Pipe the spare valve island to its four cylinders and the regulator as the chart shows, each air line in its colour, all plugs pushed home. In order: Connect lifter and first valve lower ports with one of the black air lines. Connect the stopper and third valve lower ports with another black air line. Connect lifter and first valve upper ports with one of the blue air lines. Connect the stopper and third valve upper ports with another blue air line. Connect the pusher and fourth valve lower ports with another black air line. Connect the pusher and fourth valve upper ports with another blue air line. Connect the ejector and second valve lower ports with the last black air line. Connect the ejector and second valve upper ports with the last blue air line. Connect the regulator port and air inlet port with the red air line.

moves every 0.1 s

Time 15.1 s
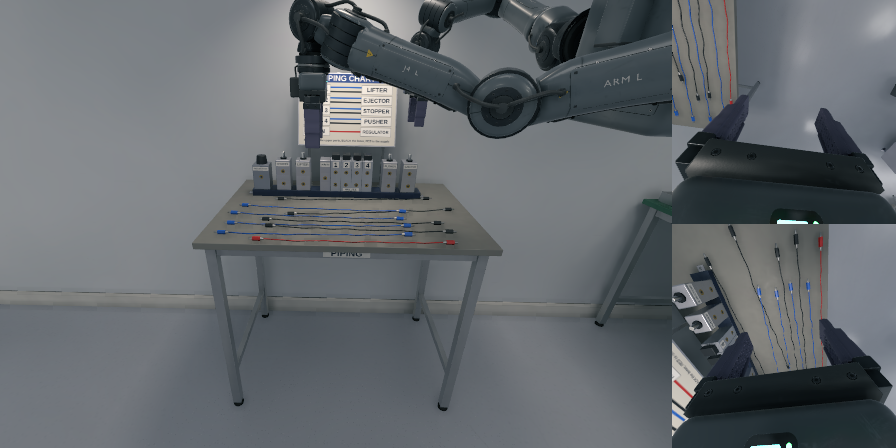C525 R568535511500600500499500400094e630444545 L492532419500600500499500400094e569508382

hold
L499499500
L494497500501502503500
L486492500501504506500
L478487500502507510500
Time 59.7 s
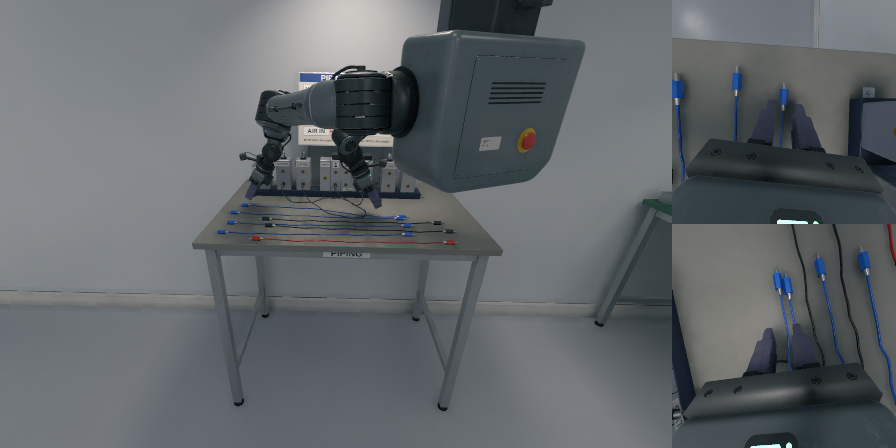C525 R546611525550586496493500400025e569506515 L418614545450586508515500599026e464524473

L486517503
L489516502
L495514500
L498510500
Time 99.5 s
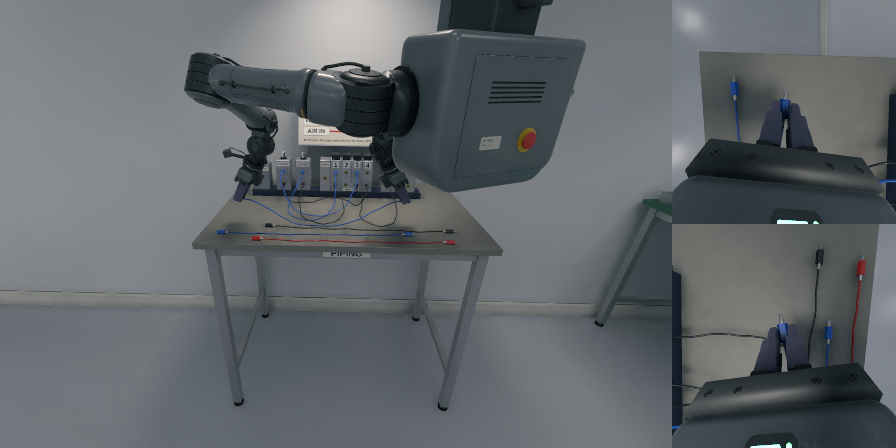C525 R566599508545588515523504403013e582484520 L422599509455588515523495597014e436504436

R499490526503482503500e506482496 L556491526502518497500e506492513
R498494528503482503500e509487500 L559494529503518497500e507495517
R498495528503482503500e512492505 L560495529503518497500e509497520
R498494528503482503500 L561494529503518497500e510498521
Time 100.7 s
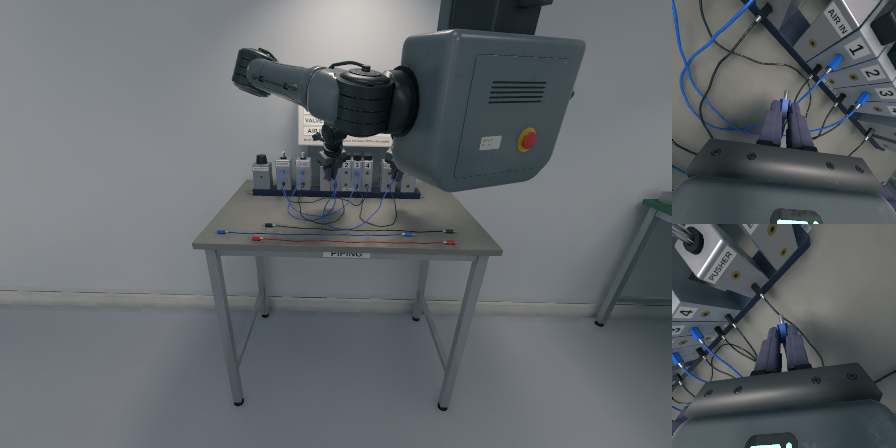C525 R564591543507587548584521450013e608477530 L499591543493587548584479550014e455500465

R497494526503482503500e549518518 L561493527503519497500e525503524
R497494526504482503500e548516513 L560494526503518497500e526504523
R497499524503482503500e548520510 L555498525503518496500e523506521
R498505522503483503500e546522508 L547504523503518497500e521509516
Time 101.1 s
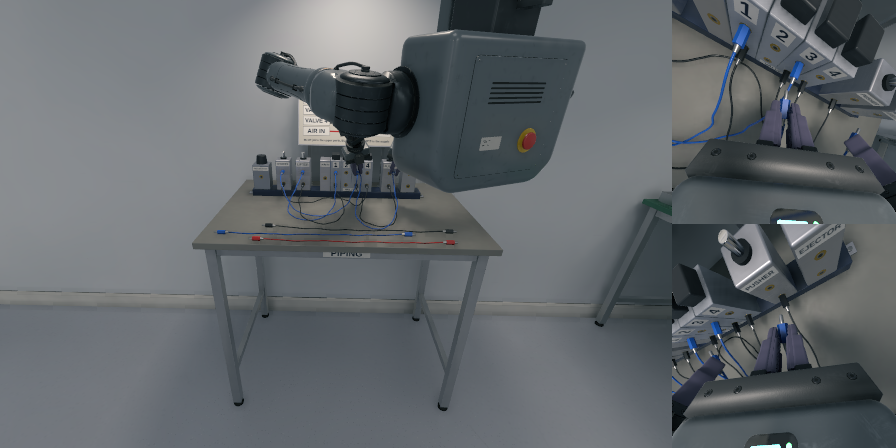C525 R563589555487585551594527479013e629486536 L529589556514585551594473520014e467502476

R498512519503485503500e540525505 L531511520503516497500e513512512
R498517515502487503500e532528504 L515516515503512497500
R498514511501491502500e521520502 L504513511502508498500
R499507508 L500507509
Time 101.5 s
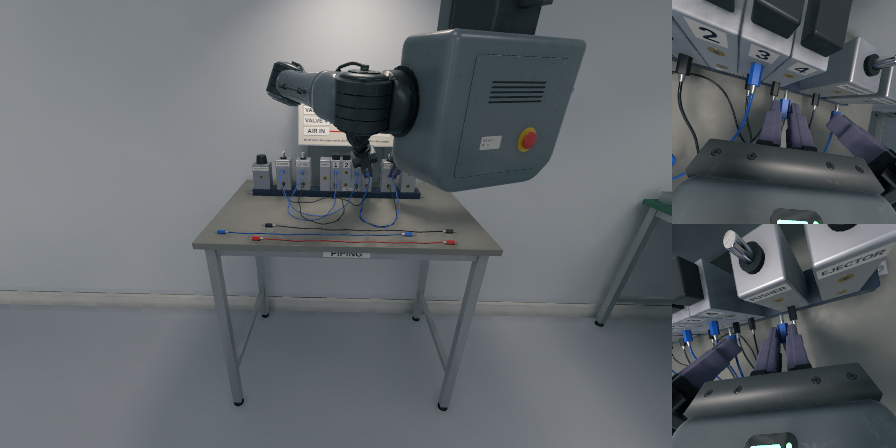C525 R562594563475582551595530498013e643496537 L538594563527582550595469500014e471507479

R499503506 L499503506500501500500
R500501503 L499501503
hold
hold
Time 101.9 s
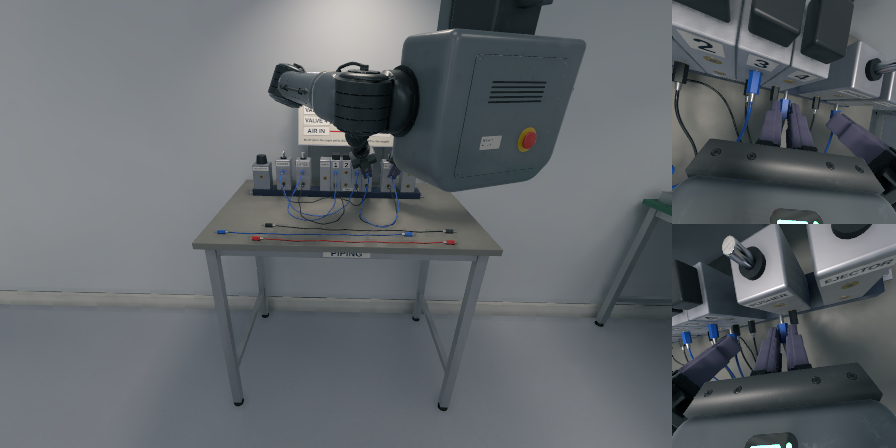C525 R562595564474582550595531499013e643496537 L538595565527582550595469499014e472508480

hold
R500500504 L500500504
R500500508500499500500 L501500508
R500500509 L501499509
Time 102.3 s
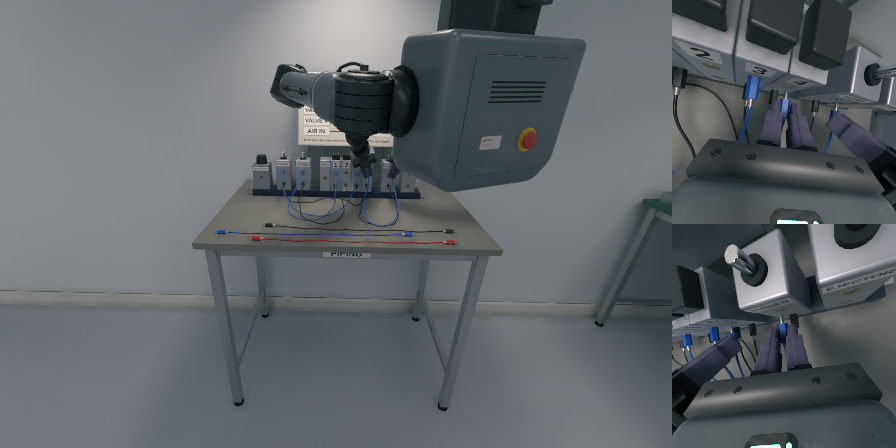C525 R562595567474582550595531499013e644496537 L538595567527582550595469499014e473508481

R500500508 L500500508
R499500507 L500500507
R500500507 L499500507
R500499506 L499500506
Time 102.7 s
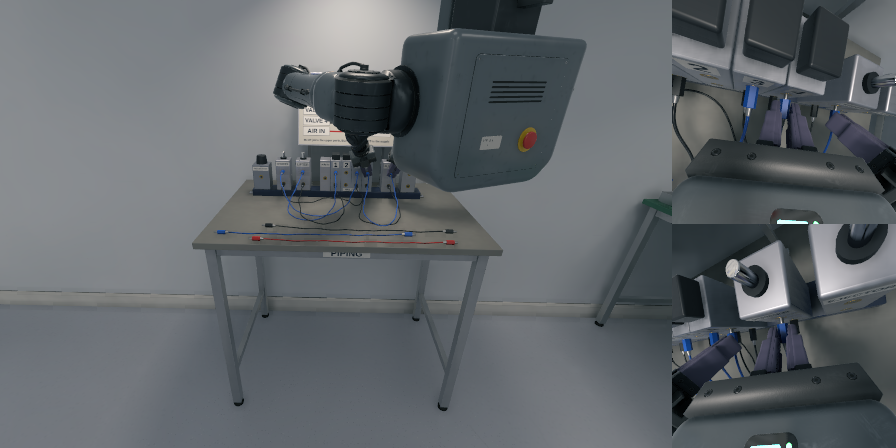C525 R562595569474583550595531499013e644497537 L538595570527583549595469499014e475508482

hold
hold
R499499507 L499499507
R499498512e503505500 L499498512
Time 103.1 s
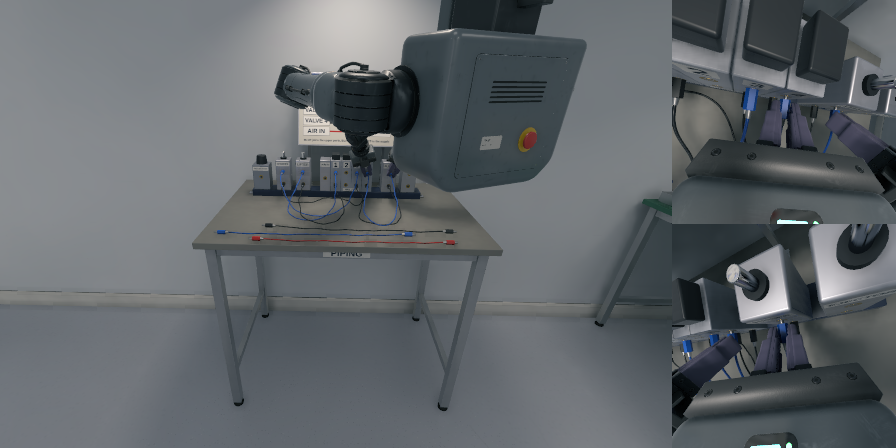C525 R563595570474583549595530499013e645497537 L538595570528583549595469499014e476508482

R499497513e505507500 L500497514
R499496515e506508500 L500496514
R499496512502501501500e504505500 L499496512
L499496511
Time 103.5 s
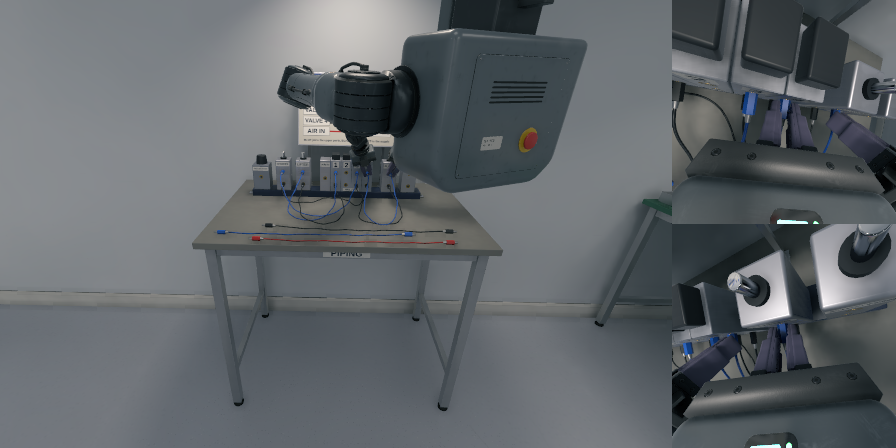C525 R562595571474583549595531499013e647500537 L538595571527584547595469499014e478508483

R499498505 L499498506
R500500500 L500500501
R500500499 L500500500
hold
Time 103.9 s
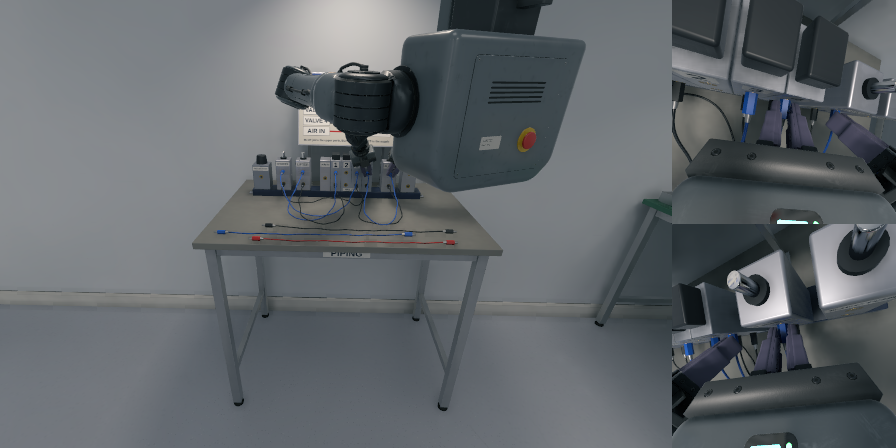C525 R562595571473582550595531499013e647500537 L538595571527583549595469499014e476509483

hold
R500500500500500500515 L500500501501500500514
R500500500500500500512 L500500500501500500512
hold
hold
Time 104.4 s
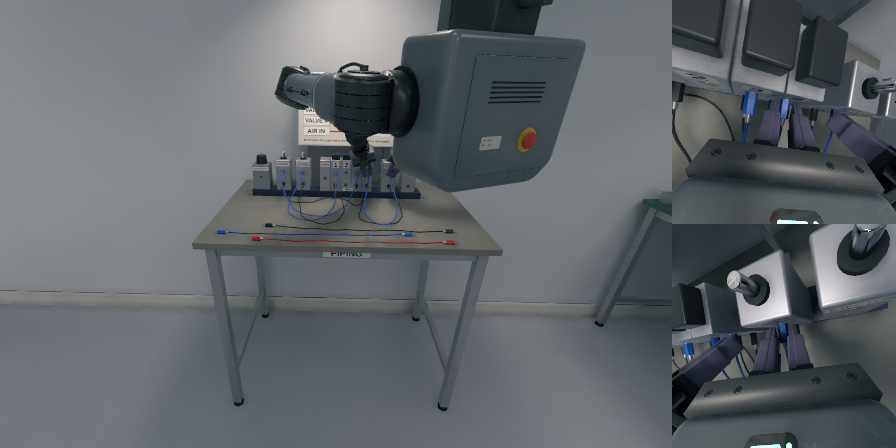C525 R562595571473582550595531499023e647500537 L538595571527582550595469499024e476509482

hold
hold
R501498498 L499498499
R502495495 L498495496
R503490489500502499500 L495490489499498500500
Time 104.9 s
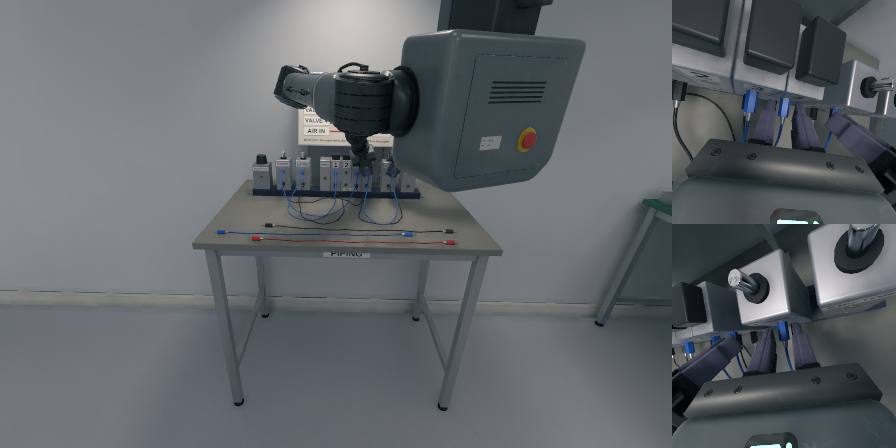C525 R563594570474582550595531499025e647500537 L538594570527582550595469499026e475508482

R505485480499505499500 L492485481499495501500
R508487471498511498500e486485500 L483487472498489502500
R514494464497518497500e470487502 L472494465497483503500
R517502461496523496500e458488502 L460502461496479504500
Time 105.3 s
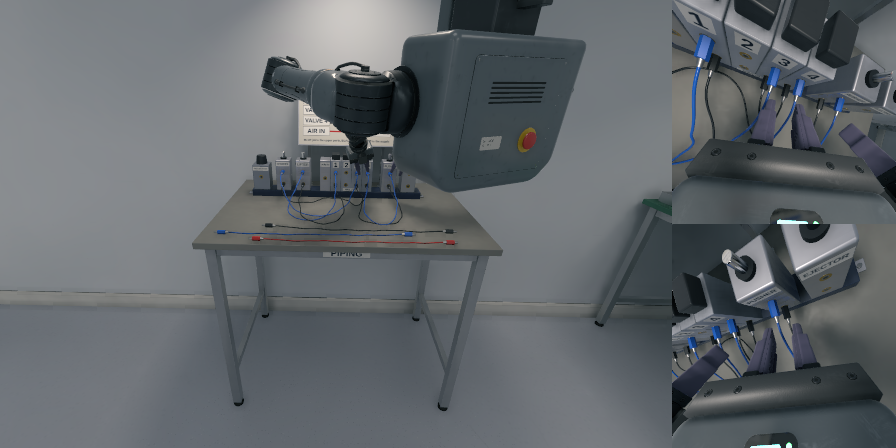C525 R567589558484584552594529483025e641495537 L530589559517584551595472515026e467503476

R520508460496525496500e449483499 L452507461496476504500
R522510460496526496500e441476492 L448511461496475504500
R523511459496527495500e441474487 L447512461496475504500e483497486
R523511459495527495500e444477483 L447512460495475504500e487497485
